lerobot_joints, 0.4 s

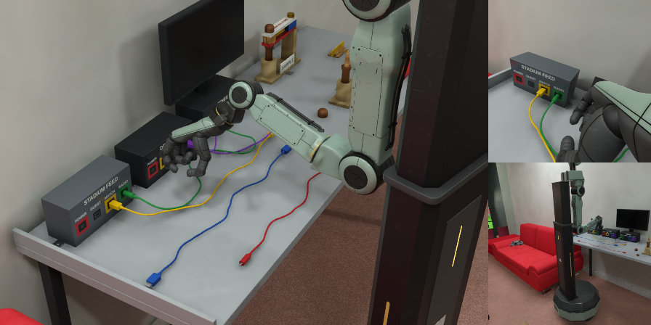R joints -8 -8 116 27 -74 -3, 470 191 95, -14 38 -92, 94 34 0, 12, tips 22 34 129, 23 79 130, 8 52 89, -13 48 80. Torso joints 720. Base. Camera -642 1056 1073, 60 -58 -56, -70 -72 0
{"j1.pos": -8.1, "j2.pos": -8.2, "j3.pos": 116.4, "j4.pos": 27.2, "j5.pos": -74.4, "j6.pos": -3.3, "grip.pos": 10, "thumb_x.pos": 22.3, "thumb_y.pos": 34.3, "thumb_z.pos": 128.9, "index_x.pos": 23.1, "index_y.pos": 78.9, "index_z.pos": 130.5, "middle_x.pos": 7.8, "middle_y.pos": 52.1, "middle_z.pos": 89.0, "ring_x.pos": -13.2, "ring_y.pos": 48.3, "ring_z.pos": 79.5, "t1.pos": 719.8, "forward.pos": 0.0, "left.pos": 0.0, "turn_left.pos": 0.0}

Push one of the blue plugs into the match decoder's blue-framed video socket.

{"j1.pos": 2.9, "j2.pos": -5.8, "j3.pos": 109.3, "j4.pos": 38.4, "j5.pos": -83.9, "j6.pos": -26.5, "grip.pos": 11, "thumb_x.pos": 22.4, "thumb_y.pos": 34.3, "thumb_z.pos": 128.9, "index_x.pos": 23.0, "index_y.pos": 79.1, "index_z.pos": 130.3, "middle_x.pos": 7.8, "middle_y.pos": 52.1, "middle_z.pos": 88.7, "ring_x.pos": -13.3, "ring_y.pos": 48.3, "ring_z.pos": 79.6, "t1.pos": 719.8, "forward.pos": 0.1, "left.pos": 0.0, "turn_left.pos": 0.0}
